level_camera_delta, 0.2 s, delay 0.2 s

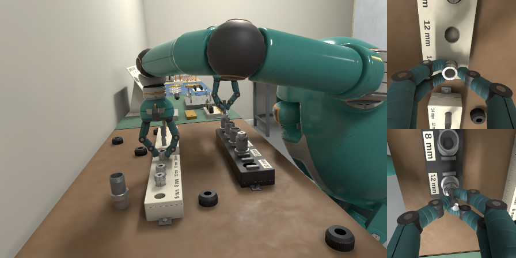R 97 185 928, -7 100 -6, -99 -7 -9, 0, tips 0 -9 145, 12 12 147, -12 0 143. L -107 250 690, 1 100 -1, -100 0 -7, 16, tips 0 17 145, 12 -16 147, -12 -16 146. Base. Camera 1175, -2 27 96, 100 7 0

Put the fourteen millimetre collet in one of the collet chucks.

R500499500500500500503t500496500i500503500m500504500 L535455513500500500485t500489495i500509497m500507498 B500500500
